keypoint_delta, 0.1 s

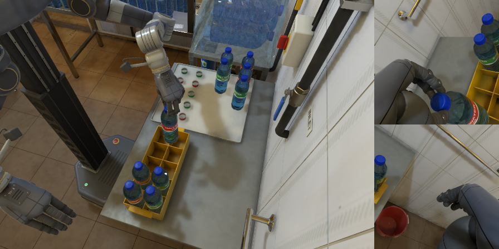R -346 638 181, 0 100 0, 92 0 -40, 96, tips 15 -12 123, 21 106 124, 4 106 125, -13 107 122, -28 104 102. L -69 688 535, -1 100 0, -54 -1 84, 21, tips 15 -28 124, 25 -65 126, 6 -64 125, -10 -43 56, -22 -42 51. Base. Camera 995, -1 83 56, 100 1 0

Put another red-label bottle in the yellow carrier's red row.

R500500500499500500499500500 L467499458511499490490499512t504470489i497518494m499513494r500500500l500500500 B500500500
